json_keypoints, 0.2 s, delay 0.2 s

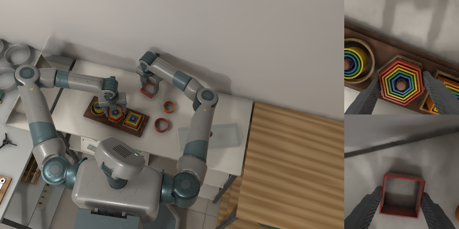R 676 0 29, 0 0 -100, -46 -89 0, 71. L 494 145 48, -1 0 -100, 29 -96 0, 79. Base. Camera -227 -184 1633, 43 2 -90, 14 -99 4
{"right": {"points": [676.8, -0.3, 148.9, 697.5, 40.2, 28.8, 655.0, -40.6, 29.0]}, "left": {"points": [494.9, 145.1, 168.1, 508.5, 97.3, 48.1, 480.0, 192.5, 48.2]}, "base": [0.0, 0.0, 0.000]}

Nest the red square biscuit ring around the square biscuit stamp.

{"right": {"points": [674.2, -19.2, 188.8, 693.9, 19.5, 68.8, 653.3, -57.8, 68.9]}, "left": {"points": [501.0, 126.4, 201.3, 514.8, 78.8, 81.3, 486.3, 173.9, 81.4]}}
